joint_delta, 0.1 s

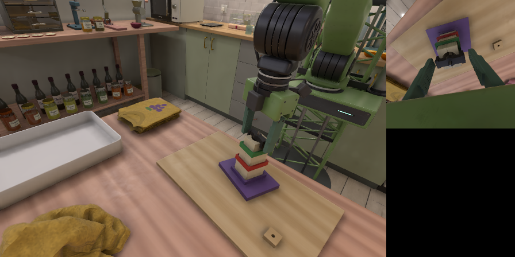R joints -3 32 119 0 29 -157, 730 31 146, 0 0 -100, 35 94 0, 73. Torso joints 571. Base. Camera 1131 191 437, -61 -57 -56, -71 71 5

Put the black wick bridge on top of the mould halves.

R500497499500504500500 B500500500
